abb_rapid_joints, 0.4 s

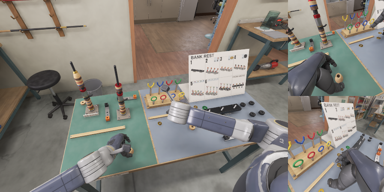R joints 58 65 -101 114 18 -94 134, 500 -254 124, 44 17 -88, 37 -93 0, 35, tips 15 12 125, 15 81 126, 6 43 74, -10 40 66, -22 39 60. L joints 57 41 -117 117 6 -59 87, 382 -4 49, -1 -47 -88, -100 0 0, 34, tips 15 -13 125, 15 -81 126, 6 -44 74, -10 -40 66, -21 -39 59. Torso joints 590. Base. Head -12 45. Camera 112 -17 652, 69 -15 -71, -21 -98 0
T_ROB_R: MoveAbsJ [57.8,65.4,-100.6,113.7,18.0,-93.8,134.2], vmax, fine, tool0;
T_ROB_R: g_MoveTo 35.0;
T_ROB_R: Set_thumb [15.4,12.3,124.6];
T_ROB_R: Set_index [14.8,81.3,125.6];
T_ROB_R: Set_middle [6.5,43.4,74.3];
T_ROB_R: Set_ring [-9.8,40.1,66.3];
T_ROB_R: Set_little [-21.6,38.9,59.8];
T_ROB_L: MoveAbsJ [57.0,41.2,-116.9,116.6,5.9,-59.4,86.6], vmax, fine, tool0;
T_ROB_L: g_MoveTo 34.3;
T_ROB_L: Set_thumb [15.2,-12.9,124.5];
T_ROB_L: Set_index [15.1,-81.0,125.7];
T_ROB_L: Set_middle [6.5,-43.5,74.1];
T_ROB_L: Set_ring [-9.7,-40.0,65.8];
T_ROB_L: Set_little [-21.0,-38.9,59.5];
Set_torso [590.3];
Set_base [0.0,0.0,0.0];
Set_head [-11.9,45.1];

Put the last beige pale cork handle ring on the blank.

T_ROB_R: MoveAbsJ [64.5,60.4,-105.2,112.4,12.9,-99.7,143.5], vmax, fine, tool0;
T_ROB_R: g_MoveTo 34.8;
T_ROB_R: Set_thumb [15.4,12.2,124.6];
T_ROB_R: Set_index [15.0,81.2,125.5];
T_ROB_R: Set_middle [6.0,43.4,74.5];
T_ROB_R: Set_ring [-9.9,40.5,66.3];
T_ROB_R: Set_little [-21.4,39.0,59.8];
T_ROB_L: MoveAbsJ [57.0,41.2,-116.8,116.6,6.0,-59.5,86.6], vmax, fine, tool0;
T_ROB_L: g_MoveTo 34.5;
T_ROB_L: Set_thumb [15.2,-12.8,124.5];
T_ROB_L: Set_index [15.1,-81.2,125.7];
T_ROB_L: Set_ring [-9.7,-40.1,65.9];
T_ROB_L: Set_little [-21.6,-38.8,59.5];
